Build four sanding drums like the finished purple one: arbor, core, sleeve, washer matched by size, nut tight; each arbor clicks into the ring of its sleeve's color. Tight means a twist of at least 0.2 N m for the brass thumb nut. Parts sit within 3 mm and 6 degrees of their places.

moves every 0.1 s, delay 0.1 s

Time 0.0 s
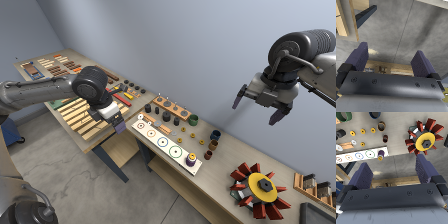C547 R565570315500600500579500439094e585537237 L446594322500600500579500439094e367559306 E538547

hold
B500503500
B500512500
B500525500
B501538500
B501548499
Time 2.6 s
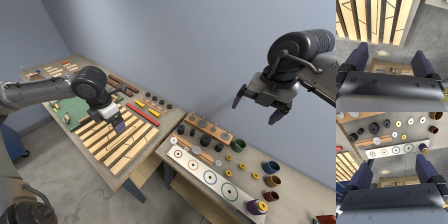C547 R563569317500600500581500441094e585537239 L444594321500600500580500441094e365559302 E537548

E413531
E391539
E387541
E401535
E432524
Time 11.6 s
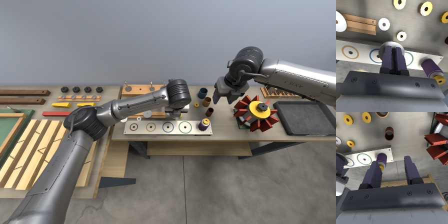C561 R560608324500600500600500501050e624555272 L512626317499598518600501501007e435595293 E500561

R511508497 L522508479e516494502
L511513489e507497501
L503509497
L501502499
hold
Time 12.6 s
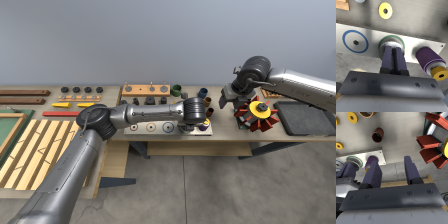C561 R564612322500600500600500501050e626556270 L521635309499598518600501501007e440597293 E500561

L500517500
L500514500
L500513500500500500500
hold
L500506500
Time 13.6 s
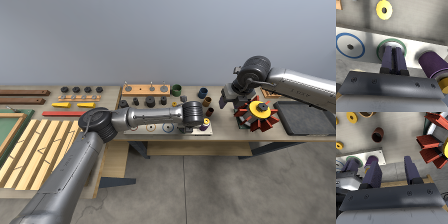C561 R564611322500600500600500501050e626556270 L521638309500598518600500501007e440599292 E500561

L500500500
hold
hold
hold
L500500500500500500513
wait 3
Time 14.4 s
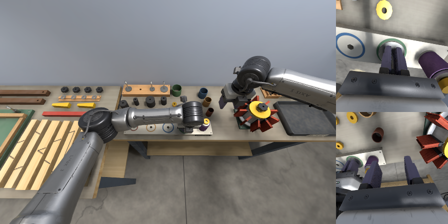C561 R564612322500600500600500501050e626556270 L521638309500598518600500501017e440599292 E500561

hold
hold
L500499500
L500488500
L500472500
L498456501
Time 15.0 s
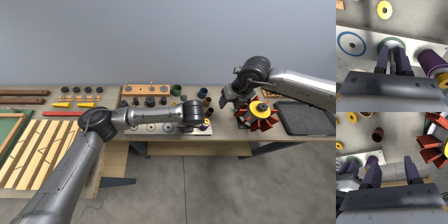C561 R564612322500600500600500501050e626556270 L521630309500598518600500501020e440596293 E500561

L495446504e497458511
L483448513e485454510
R499500501501500500512 L469457523e473462505
R489502503 L457476531e464476500
R475506506 L451493535e460489496
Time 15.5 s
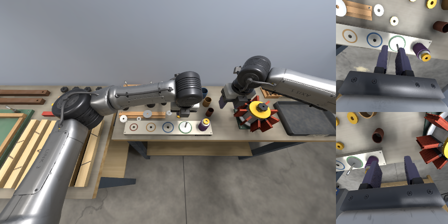C561 R562612323500600500600500501056e625556271 L509609318500598518600500501020e429577296 E500561

R459509511501500500500 L448504537
R448511515 L448508538
R442513516502500500500 L449509538
R440514516e451505532 L449509538
R440513516502500500500e448504529 L449509537
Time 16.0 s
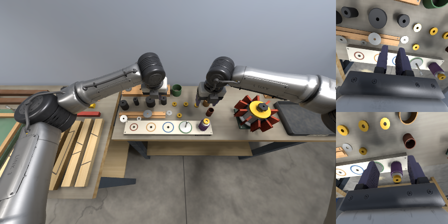C561 R535618330500600502600500501062e604559287 L481613338500599517600500501020e410578291 E500561

R440513517502500500500e446505525 L449509537
R440514517502500500500 L449509537
R440513516502500500500 L450508537
R441513516502500501500 L451508536
R441513517503500501500 L454508535e495496498
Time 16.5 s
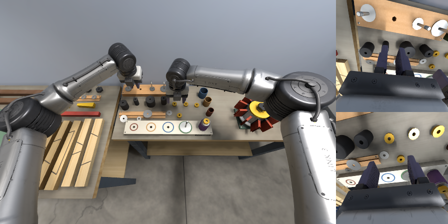C561 R502625339500600505600500501062e573563298 L453617358500599517600500501020e401579287 E500561

R442513517 L463507527e499497500
R444512516502500500500 L474504519e501498501
R456510512 L487502510e502499502
R470507508502500500500 L496501504
R486503505
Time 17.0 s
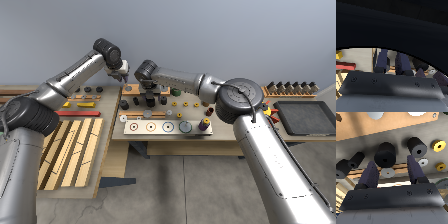C561 R476631345500600508600500501062e543570297 L440619367500598517600500501020e401578287 E500561

R496501503
hold
hold
R501510500 L500508504
R501520501 L500519507
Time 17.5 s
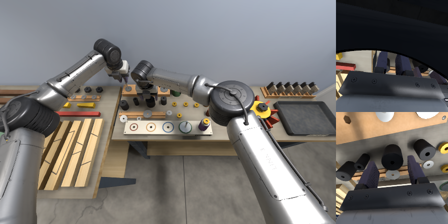C561 R475633346500600509600500501062e542571297 L440621367500598518600500501020e402578288 E500561

R500524500 L500530505
R500520500 L500535501
R500512500 L500533500
R500504500500500500482 L500527500500500500480
L500515500
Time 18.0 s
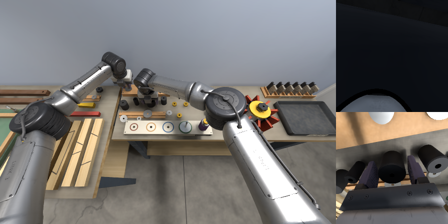C561 R475641346500600509600500501062e540576296 L440637369500599517600500501020e405586288 E500561

hold
hold
hold
hold
hold
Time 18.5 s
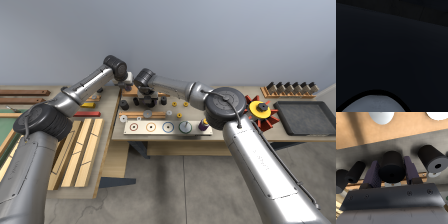C561 R475641346500600509600500501048e540576296 L440638369500598517600500501007e405587287 E500561

hold
R501498500500500500496 L500498500
R503486498 L500487500
R507474495 L501474498
R518470486 L507465489e489482499
R530474475 L515466477
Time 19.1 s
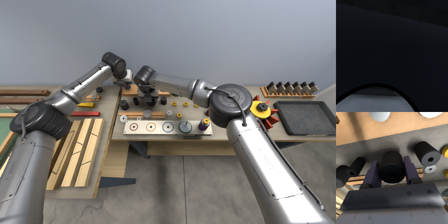C561 R477634344500600509600500501048e548570298 L441631368500598517600500501007e402583287 E500561

R538478468 L523480463
R540480467 L529495454
R539480467 L531503449
R539480467 L532504448
R539481467 L532504448e495505496
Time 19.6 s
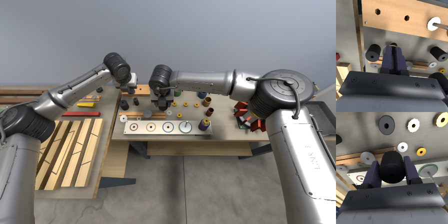C561 R497621328500600510600500501048e576559297 L455624346500598518600500501007e394583283 E500561

R539481467 L533505448e500504499
R538481468 L532505448
R536483471 L532504449
R528492477e530491486 L529503453
R519502485 L525505461
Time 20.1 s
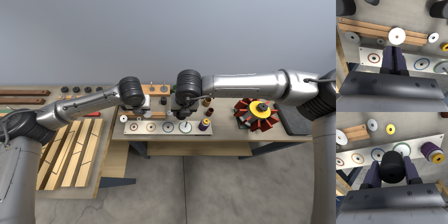C561 R519612311500600509600500501048e597552289 L473626316500598518600500501007e396587283 E500561

R509507493 L516510474
R503507498 L508513486
L503509495
R499501500
hold
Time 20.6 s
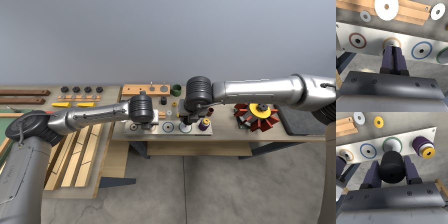C561 R521615309500600509600500501048e600554288 L478630309500598517600500501007e399590284 E500561

L500500500
R500500500 L500502500
L500509500
L500516500
L500519500
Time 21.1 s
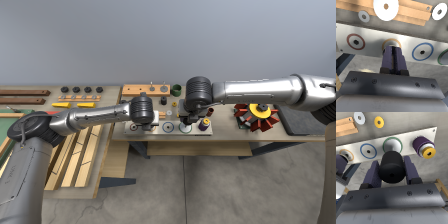C561 R521615309500600509600500501048e600554288 L478634309500598517600500501007e399592283 E500561

L500518500
L500516500e501504499
L500513500
L500514500
L500512500
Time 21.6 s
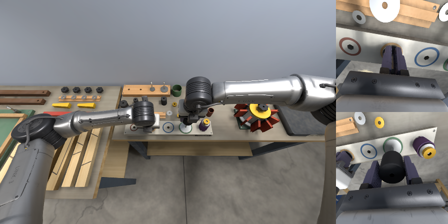C561 R521615309500600509600500501048e600554288 L478638309500598517600500501007e399594283 E500561

L500506500
L500499500
L500498500
L500497500
hold
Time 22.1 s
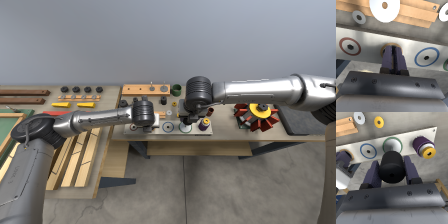C561 R521615309500600509600500501048e600554288 L478638309500598517600500501007e399594283 E500561

hold
L500500500
hold
hold
hold
L500500500500500500513
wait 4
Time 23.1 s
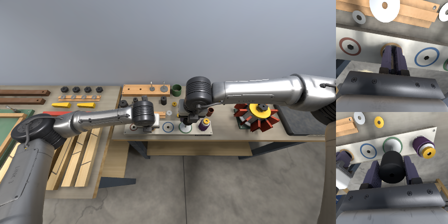C561 R521615309500600509600500501048e600554288 L478638309500598517600500501020e399594283 E500561

hold
R500502500 L500495500
R500507500 L500482500
R499509500 L500472501500500500525
R499506500 L501469504
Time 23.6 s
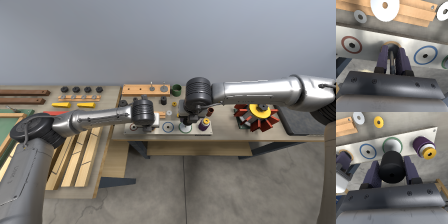C561 R521617308500600509600500501048e599555289 L478633309500598517600500501020e399590284 E500561

R500503500 L504475510498500501500
R501503500 L509488521497500500500
R500504500 L513499532496500500500
R500502500 L515504540495500500500
L517505543495500500500
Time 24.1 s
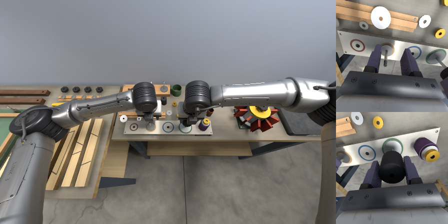C561 R521619308500600509600500501048e599556289 L482625320499599512600500501045e407587289 E500561

L518505545495500500500
L518505544496500500500e537495512
L517505542496500500500e538492511
L513507535496500500500
L509511523497500500500
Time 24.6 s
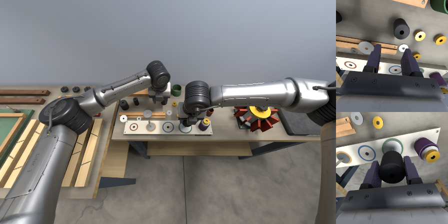C561 R521619309500600509600500501048e599556289 L491628343500600502600500501045e427584295 E500561

L505512513
L502507505500500500500
L500502501
hold
hold
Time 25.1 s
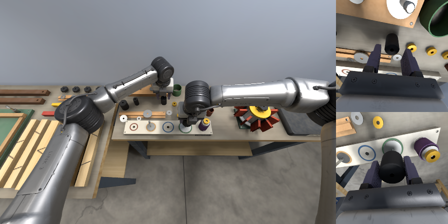C561 R521619309500600509600500501048e599556289 L493631348500600500600500501045e431585295 E500561

R500509500 L500510500
R500519500 L500520500
R500526500 L500523500
R500527500 L500519500
R500522500 L500511500
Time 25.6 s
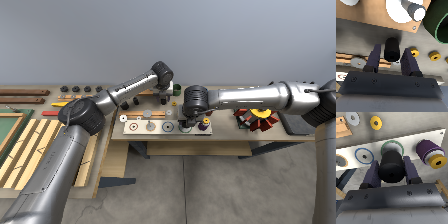C561 R521627309500600509600500501048e599562290 L493639348500600500600500501045e432590294 E500561

R500515500
R500508500
L499500501
hold
R500500500500500500510 L500500500500500500482
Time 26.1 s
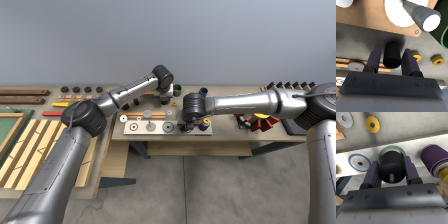C561 R521633308500600509600500501048e598564290 L493641348500600500600500501045e432590294 E500561

R500500500500500500509
hold
hold
hold
hold
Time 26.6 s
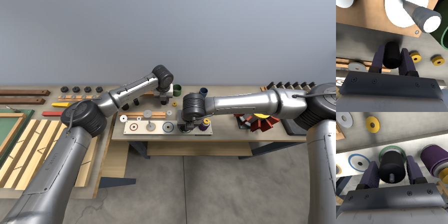C561 R521633308500600509600500501057e598564290 L493641348500600500600500501031e432590294 E500561

L500498499
L498489496
L496478491
L492473480
R500498500 L488474468e468491496
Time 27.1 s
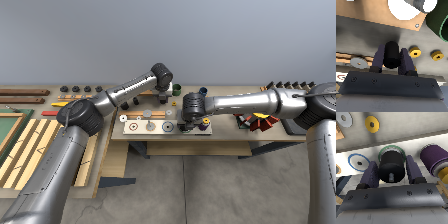C561 R521633308500600509600500501057e598564290 L492634345500600501600500501031e426588294 E500561

R500485500 L485475461e465492494
R499473503500501500510 L484474459e466491493
R498472517500503500500 L484473459
R496480533500505500500 L485473459
R493491545500506500500e481496508 L485474460
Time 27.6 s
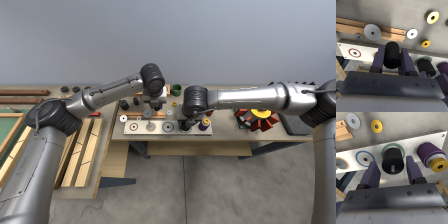C561 R520623313500600509600500498066e597559290 L484620324500600501600500501031e409583290 E500561

R492500552500506500500e476501510 L485476463
R492504555500506500500 L488487471
R492505556500506500500 L493499480
R492504556501506500500 L497505490
R492505556501506500500 L499506497
